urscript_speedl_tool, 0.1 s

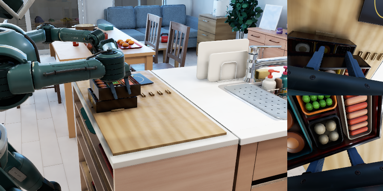R -89 487 1261, 23 97 7, 91 -24 34, 50. L -161 486 1455, 24 97 10, 90 -26 34, 50. Base. Camera 590, 0 37 93, 100 0 0

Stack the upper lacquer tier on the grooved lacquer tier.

speedl(in_tool([0.073, -0.019, 0.000, 0.00, 0.00, 0.00]), a=5) # right
rq_move(140) # right
speedl(in_tool([0.081, -0.022, 0.000, 0.00, 0.00, 0.00]), a=5) # left
rq_move(138) # left
set_base([0.000, 0.000, 0.00])
